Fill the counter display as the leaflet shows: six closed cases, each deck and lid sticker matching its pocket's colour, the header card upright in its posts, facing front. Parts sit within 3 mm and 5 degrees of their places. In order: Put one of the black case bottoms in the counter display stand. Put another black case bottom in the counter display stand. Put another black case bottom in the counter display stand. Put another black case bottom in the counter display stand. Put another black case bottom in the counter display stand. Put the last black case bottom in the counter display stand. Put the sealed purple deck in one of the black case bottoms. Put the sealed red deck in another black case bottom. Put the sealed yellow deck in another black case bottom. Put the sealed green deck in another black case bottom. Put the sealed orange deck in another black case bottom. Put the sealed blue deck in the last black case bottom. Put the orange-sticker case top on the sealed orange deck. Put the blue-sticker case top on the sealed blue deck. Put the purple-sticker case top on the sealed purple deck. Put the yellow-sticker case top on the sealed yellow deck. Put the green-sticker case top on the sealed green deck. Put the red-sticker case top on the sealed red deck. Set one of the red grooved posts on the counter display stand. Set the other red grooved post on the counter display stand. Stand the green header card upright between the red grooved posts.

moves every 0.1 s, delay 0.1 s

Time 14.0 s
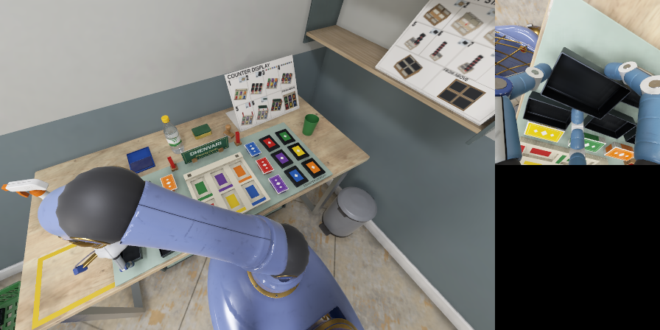C553 R404674295500600500457500590071t500457646i538522646m462522646e459554278

R529499536
R530500538500499498500
R531499539
R531499539
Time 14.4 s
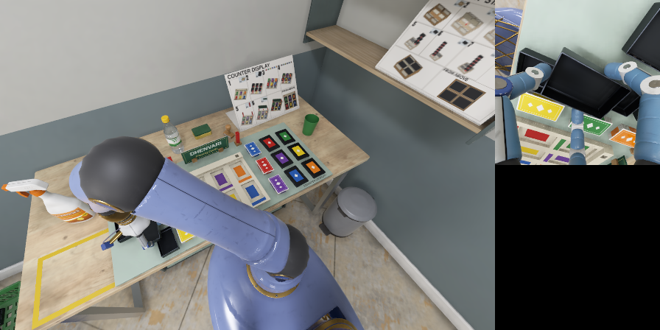C554 R416673310502600500456501590071t500457646i538522646m462522646e464550287

R532500538500499499500
R531500539500499498500
R530500539
R531500539500500498500
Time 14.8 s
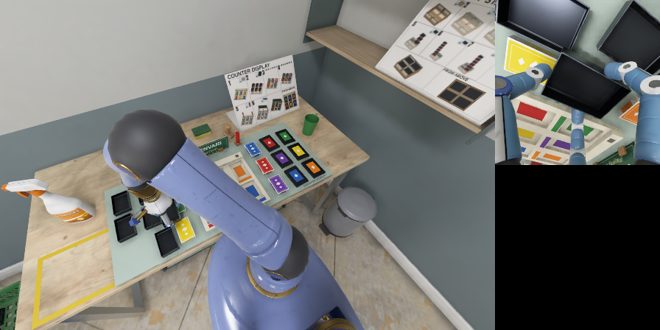C554 R430673327504600500455502589071t500457646i538522646m462522646e469548297

R532500539
R531500539500499499500
R530499538500499499500
R529500537
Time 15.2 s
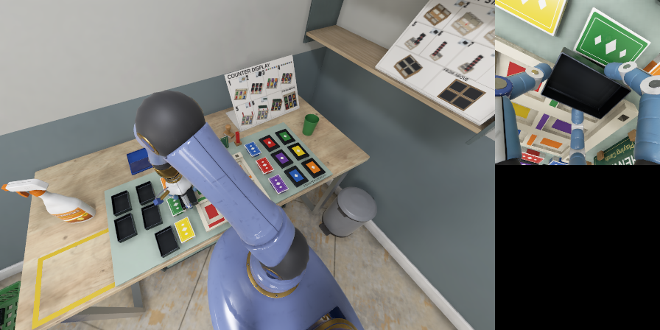C554 R444673344506600499454503589071t500457646i538522646m462522646e475547307

R525502531500500499500
R518505522500499499500
R510510513
R505512507
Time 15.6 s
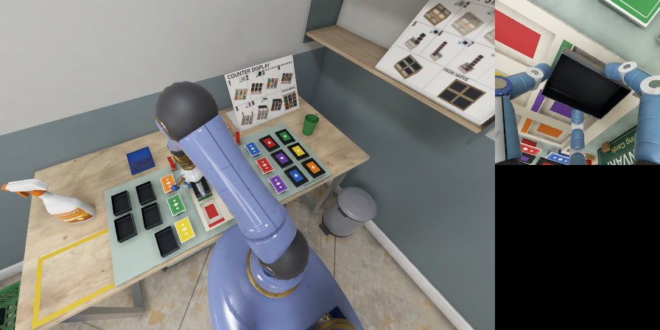C554 R453677355507600499453504588071t500457646i538522646m462522646e477550314

R502508503
hold
R500500499
hold
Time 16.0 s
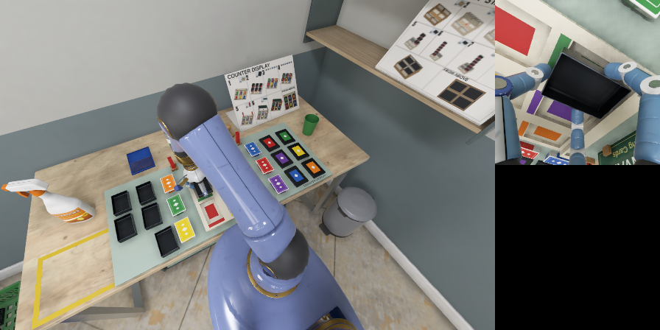C553 R453678356507600499453504588071t500457646i538522646m462522646e477551315

hold
R496499502500500498500
R492499503
R494499502500500498500
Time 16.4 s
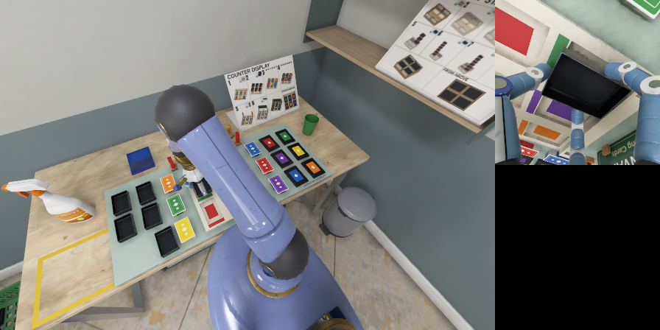C554 R451678356508600499453505588071t500457646i538522646m462522646e475552315

hold
hold
hold
R499502500499500500500
R499503500
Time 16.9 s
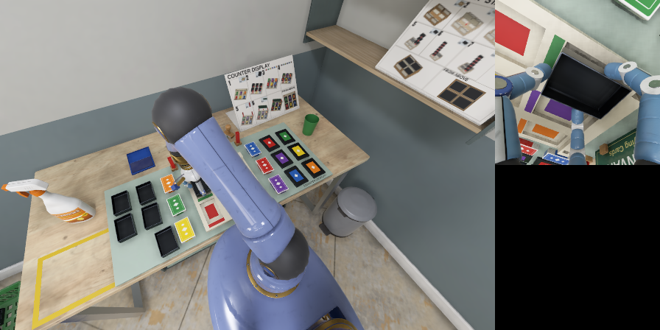C554 R451678356510600499453505588071t500457646i538522646m462522646e474553315

R500504501499501500500
R500504500
hold
R500501500
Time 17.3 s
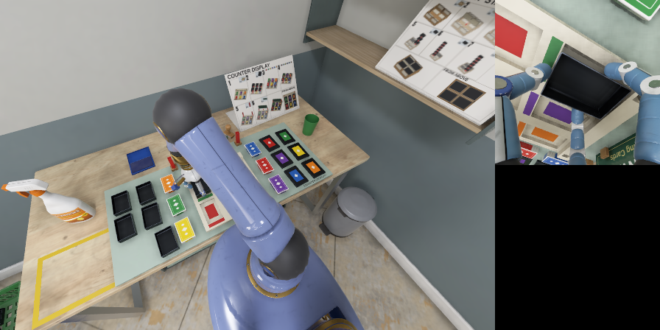C554 R451680356510599498454507589071t500457646i538522646m462522646e474554316

R500501501
R498501501
R497501501
hold
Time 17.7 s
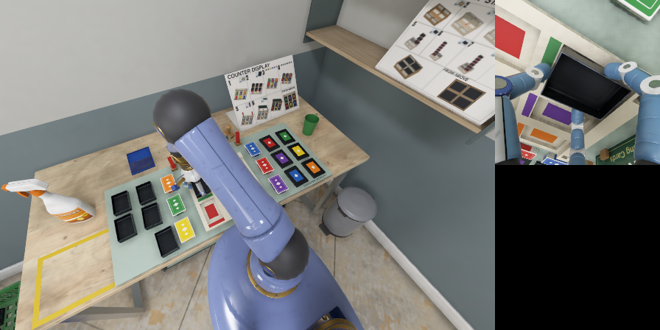C554 R450680357510599498454506589071t500457646i538522646m462522646e473555316

R499501500500500501500
R500501500501500503500
R501502500501500505500
R502502500500500505500
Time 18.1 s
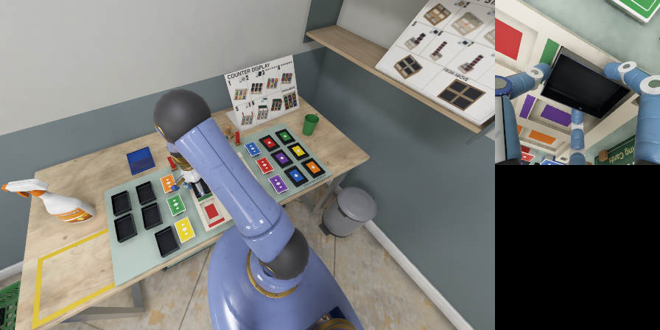C554 R450681357507600499454504588071t500457646i538521646m462522646e475554317

R502502500
R502502499t500503500i495499500m504498500
Rt500501500i498500500m501499500
R501501499t500499500i501500500m499500500
